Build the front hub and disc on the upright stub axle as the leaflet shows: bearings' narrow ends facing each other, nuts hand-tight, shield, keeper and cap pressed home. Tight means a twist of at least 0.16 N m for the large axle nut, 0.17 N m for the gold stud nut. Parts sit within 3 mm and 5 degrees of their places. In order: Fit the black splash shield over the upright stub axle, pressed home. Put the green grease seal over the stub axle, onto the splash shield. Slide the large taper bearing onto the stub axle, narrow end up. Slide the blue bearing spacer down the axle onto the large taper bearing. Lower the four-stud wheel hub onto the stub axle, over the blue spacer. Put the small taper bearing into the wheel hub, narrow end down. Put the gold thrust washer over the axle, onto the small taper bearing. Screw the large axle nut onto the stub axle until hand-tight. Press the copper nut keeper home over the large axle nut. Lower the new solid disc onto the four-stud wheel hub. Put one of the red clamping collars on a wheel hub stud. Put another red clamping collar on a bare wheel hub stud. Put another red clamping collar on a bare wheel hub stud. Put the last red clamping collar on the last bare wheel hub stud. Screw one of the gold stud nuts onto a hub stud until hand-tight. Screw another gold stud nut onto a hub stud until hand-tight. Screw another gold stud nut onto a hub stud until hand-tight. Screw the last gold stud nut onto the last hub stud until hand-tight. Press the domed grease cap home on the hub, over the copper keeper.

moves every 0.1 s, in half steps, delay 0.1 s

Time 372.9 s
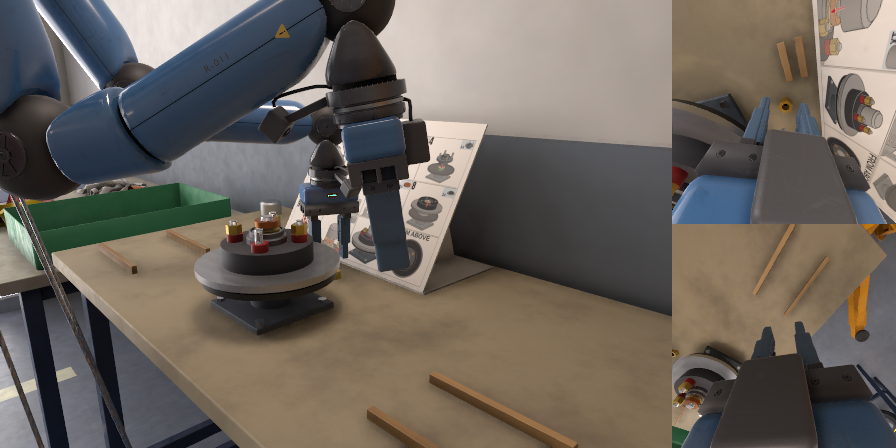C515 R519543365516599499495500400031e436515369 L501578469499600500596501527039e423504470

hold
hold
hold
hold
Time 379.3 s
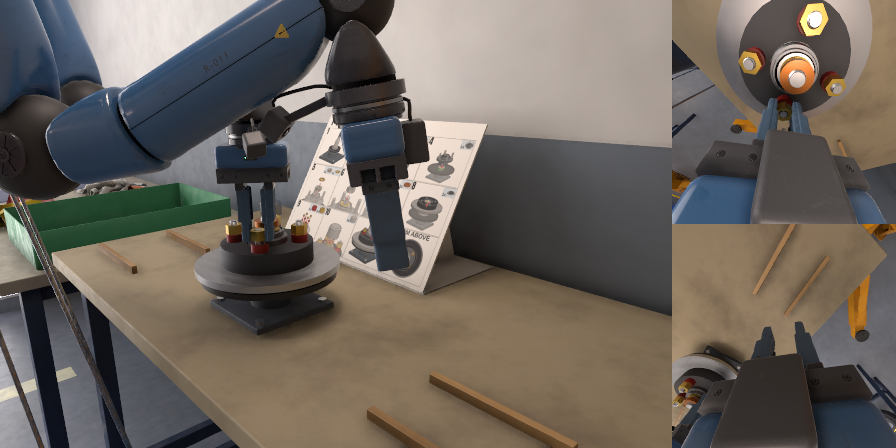C515 R519543365516599499495500400031e436515369 L477555424500600500598500482020e405511457

L498504500500604500500
L498504500500604500500
L498504500500604500500
L498504500500604500500
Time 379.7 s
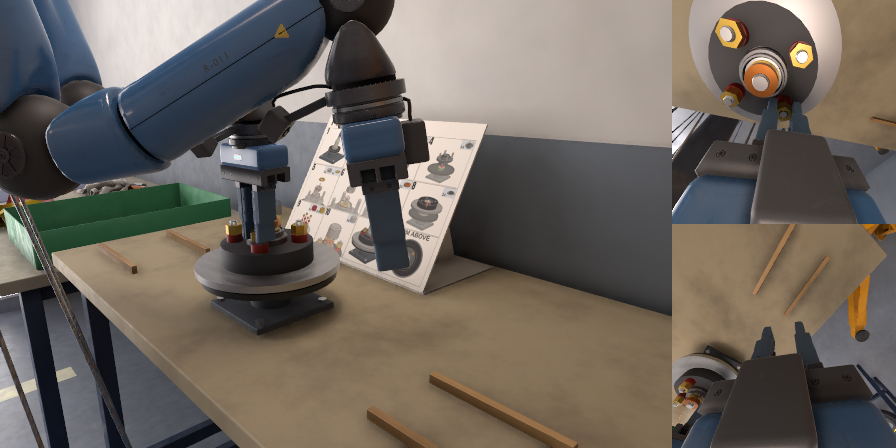C515 R519543365516599499495500400031e436515369 L477555424500600500564500423020e405511457

L500504500500608500500
L508504499498608498500
L508504499498606498500
L508504499498606498500
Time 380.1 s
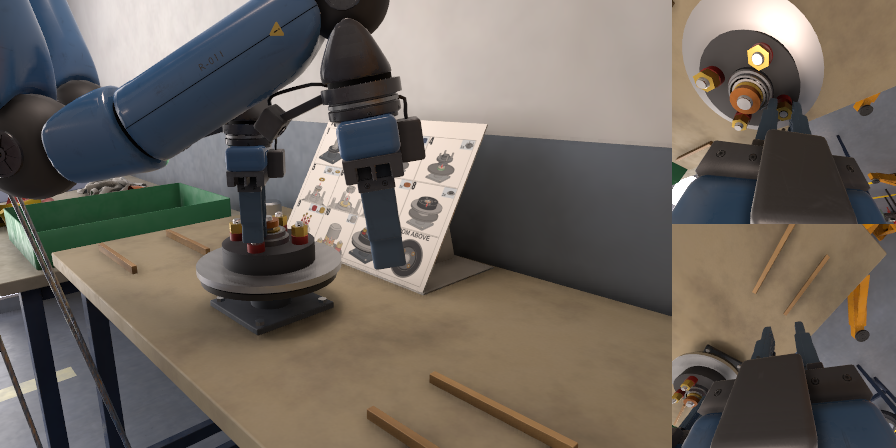C515 R518542365516599499495500400031e436515369 L476555425499600500481500402020e405511457

L508504499498604498500
L508502499498604498500
L508502499498604498500
L510502499498608498500
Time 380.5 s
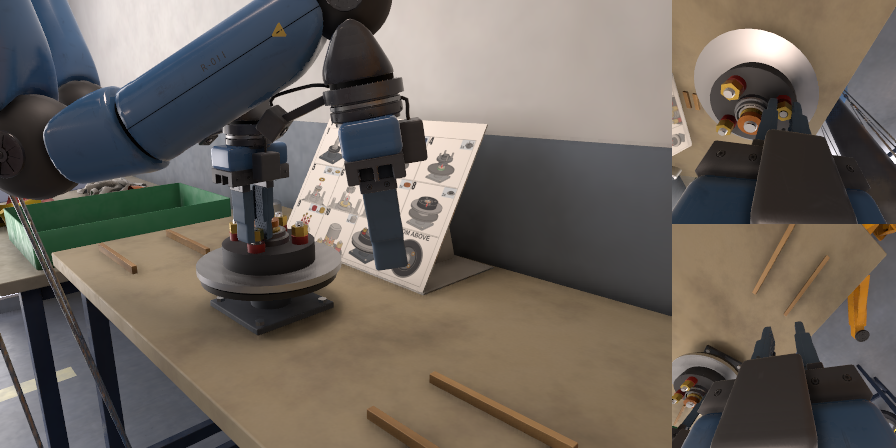C515 R518542365516599499495500400031e436515369 L475555425499600501424500435020e405511457

L510502499498606498500
L510502499498604498500
L508502499498604498500
L508502499498604500500
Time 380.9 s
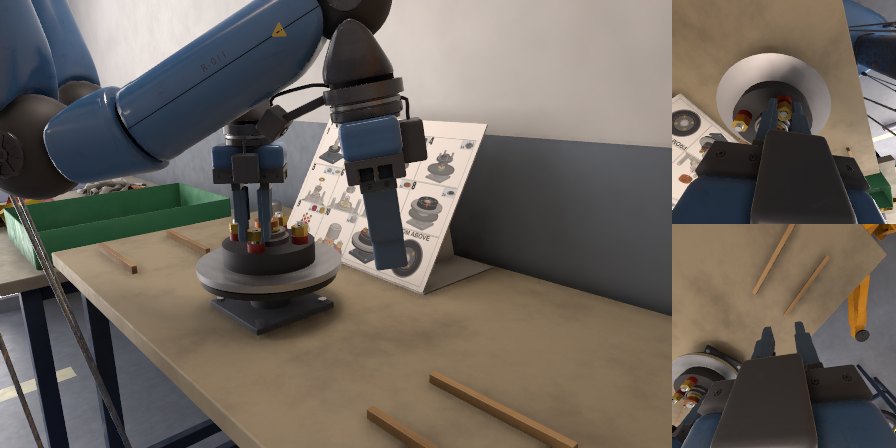C515 R518542365516599499495500400031e436515369 L476555425500600500402500520020e405511457

L508502499498604500500
L508502499498604500500
L506502498500604500500
L506502498500604498500
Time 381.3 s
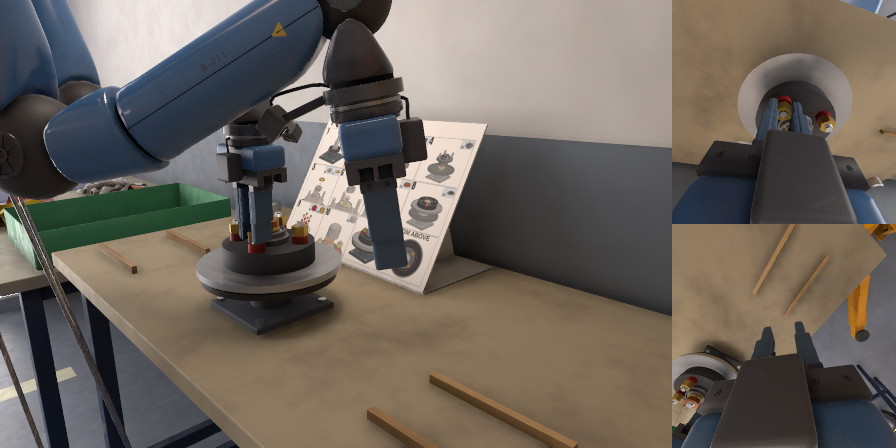C515 R518542365516599499495500400031e436515369 L476555425500600500445500583020e405511457

L506502498498604500500
L510502499498602498510
L510502499498564498500
hold
